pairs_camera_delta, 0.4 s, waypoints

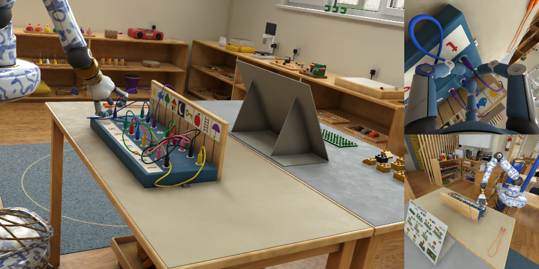R -301 -92 1578, 27 56 78, 45 -79 41, 26, tips 0 -21 133, 18 10 133, -19 11 133. Base. Camera 1244, 12 -95 -30

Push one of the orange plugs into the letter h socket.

position x=-2 y=-46 z=+8 rotation rx=-2.8 ry=-0.9 rz=+5.1 grip=-1 thumb thumb_x=+0 thumb_y=+1 thumb_z=+0 index index_x=+1 index_y=+0 index_z=+0 middle middle_x=-1 middle_y=+0 middle_z=+0
